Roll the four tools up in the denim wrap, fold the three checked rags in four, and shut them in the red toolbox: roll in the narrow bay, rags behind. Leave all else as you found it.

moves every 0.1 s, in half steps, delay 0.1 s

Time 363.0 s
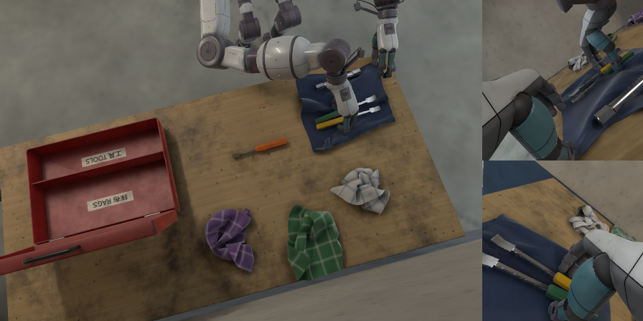C573 R583798387500600500533500406058t521519653i530597655m505597654e471787445 L620796431503591459491541591061t521483653i530402655m506402654e661814567

Lt499503500
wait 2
R502502501t500500501 Lt500502500
R501504498
R502504497i499500500
R502504489
R505504482 L501502498t500501500
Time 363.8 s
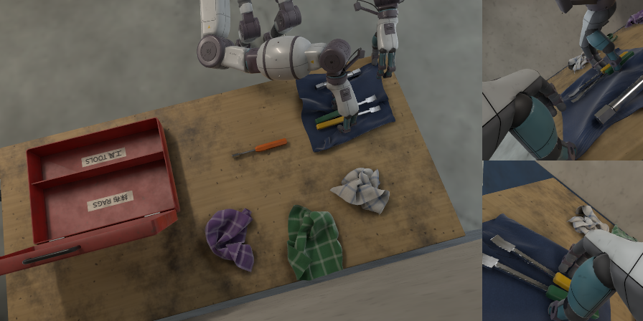C573 R583798387500600500533500406058t521519654i530596654m505597654e471787445 L620796431504591459492541591061t521483653i530402655m506402654e661814567

R505504475
R505504472t500501499
R503504471
R503506471t500502499i501502500
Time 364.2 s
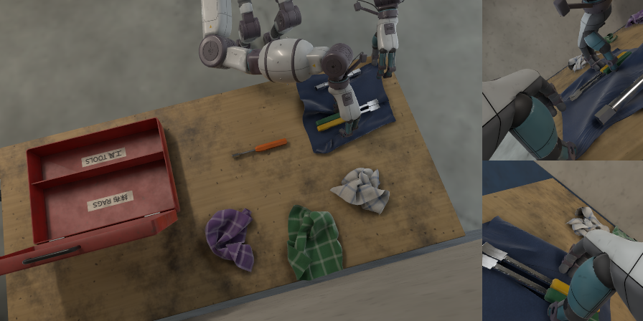C573 R584798382500600500533500406059t521517653i529596654m505597654e473786444 L620796431504591459492541591061t521483653i530402655m506402654e661814567

R504504473i501503500
R504504476t500503500 Lt500501500
R502504480t500504500i500504501
R501504484t500504500
